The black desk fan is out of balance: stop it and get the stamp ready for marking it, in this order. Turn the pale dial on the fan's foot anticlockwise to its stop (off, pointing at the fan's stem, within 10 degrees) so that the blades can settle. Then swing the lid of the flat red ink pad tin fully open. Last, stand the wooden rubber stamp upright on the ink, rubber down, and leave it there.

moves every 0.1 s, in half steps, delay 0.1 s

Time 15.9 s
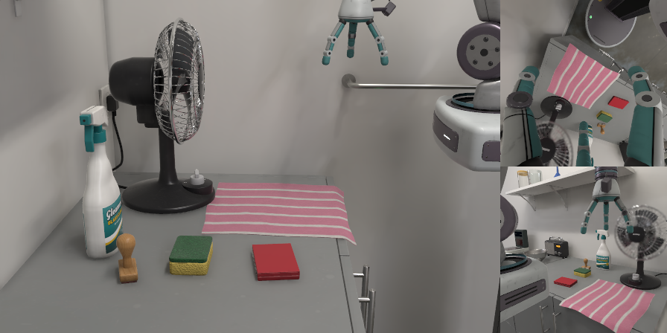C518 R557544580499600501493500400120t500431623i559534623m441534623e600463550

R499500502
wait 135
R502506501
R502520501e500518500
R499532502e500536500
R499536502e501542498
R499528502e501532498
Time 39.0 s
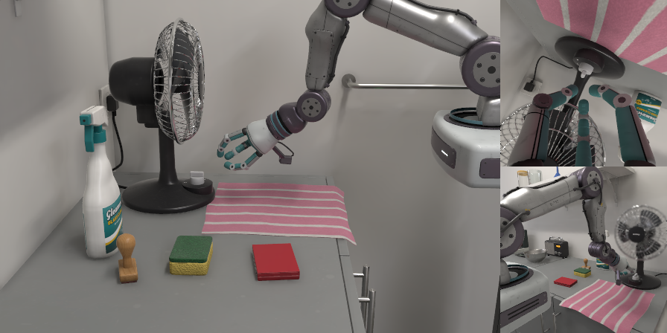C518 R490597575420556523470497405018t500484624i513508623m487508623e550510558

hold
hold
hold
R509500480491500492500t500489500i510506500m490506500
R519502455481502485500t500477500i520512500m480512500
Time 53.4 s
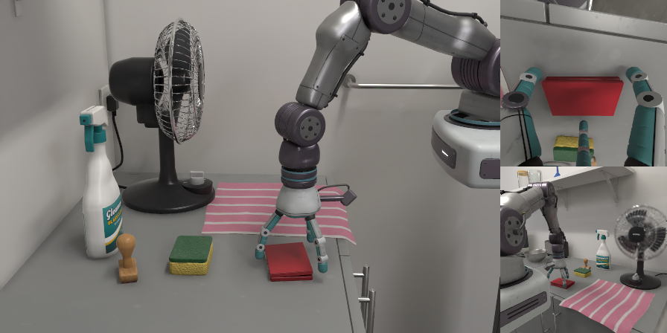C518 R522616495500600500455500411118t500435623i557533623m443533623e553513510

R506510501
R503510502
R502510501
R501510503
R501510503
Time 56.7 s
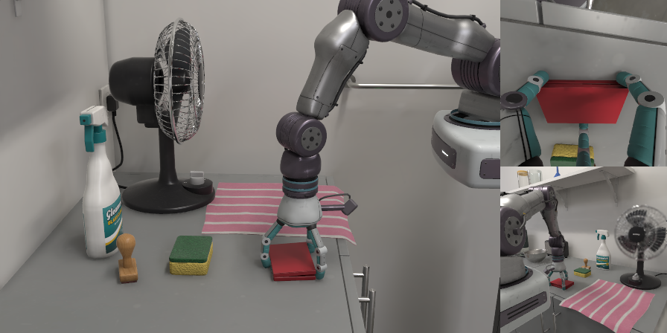C518 R522620495500600500455500411094t500446623i545526623m453527623e552515509

Rt500538494i455474486m548472485
R503498502502500497500
R503496502504500493500
R503492502505500491500t500520495i471483488m552470486
R506492501506500490500
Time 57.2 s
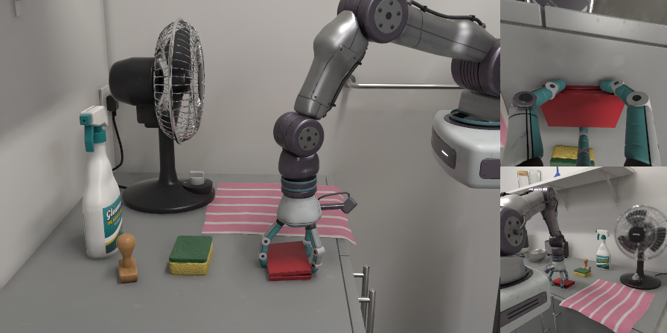C518 R523619495504600502455504411071t500466623i527516623m447531622e552516509

R509492500506500485500
R509490500506500485500
R509490500506500485500
R509490500506498485500
R509492500506498485500
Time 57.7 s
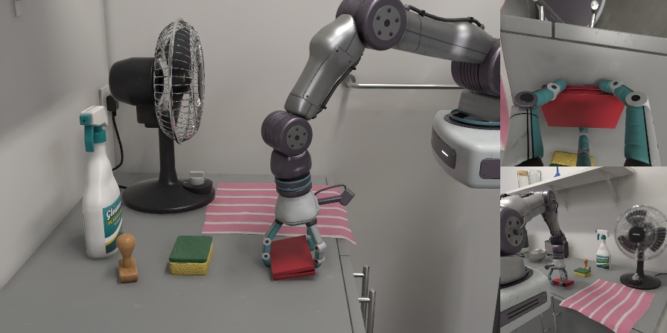C518 R525617495517598509457515411071t500467623i527515623m447531622e551519508

R508492502507500488500
R506494501505500491500
R504496500504498493500
hold
hold
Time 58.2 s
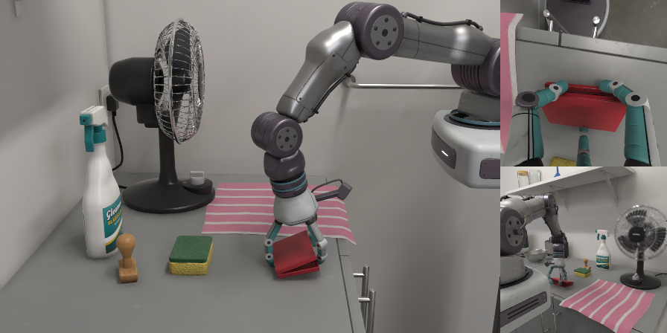C518 R526616495525596513459522411068t500470622i526515623m447531622e550523507

Rt500513496
hold
Rt500508499i491495497m534480500
Rt500513501i519511501m497502502
Ri520511501m499501502
Ri520511500m499500502
Ri512507498m499501501
Ri501501499m499501501
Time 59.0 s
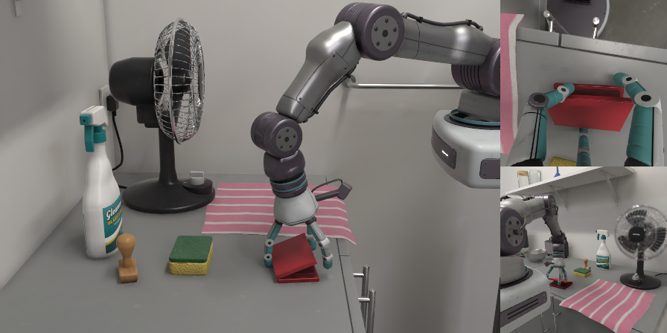C518 R526616495525596512459522411083t500480624i547527624m439535622e550522507

Ri497498499
R501500503500500500500i495497500
Rm505497501
Rm504498500
Rm502499499
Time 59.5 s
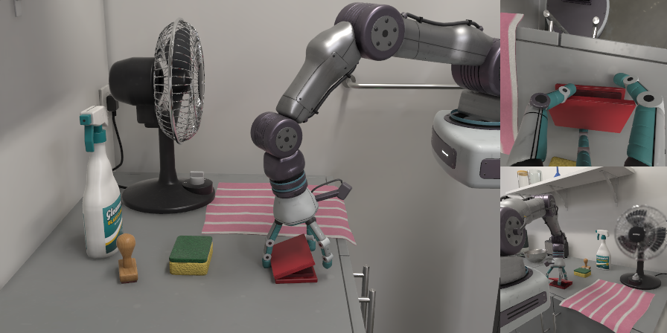C518 R526616495524596512459522411080t500481624i543525623m438536621e550523507

Rm504498500
Rm506497501
Rt500507499i493496500m502499500
Rt500508498i484491501m499501500
Rt500509497i484491501m496502499
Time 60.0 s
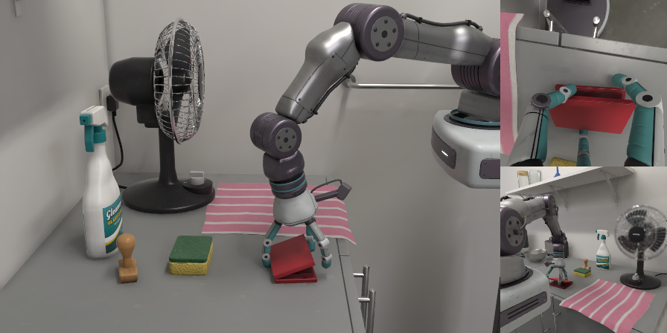C518 R526616495525596512459522411072t500486623i534520624m436537619e550523507

Rt500505497i485491500m497502500
Rt500500497i489494499
Rt500494498m503499502
Rt500489500m506496503
Rt500489503m509495504
